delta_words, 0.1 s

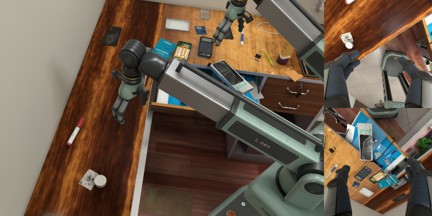R 347 810 1099, 0 100 0, -77 0 -64, 126, tips 0 -75 146, 12 74 147, -12 74 147. L -26 846 700, 0 100 0, 69 0 73, 90, tips 0 57 146, 12 -50 147, -12 -50 147. Camera 1086, 7 76 65, 100 -9 0

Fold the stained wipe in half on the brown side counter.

R right 0 tipaway 0 L left 47 down 49 near 45 ccw 5 tipleft 1 close 10t500492500i500504500m500504500
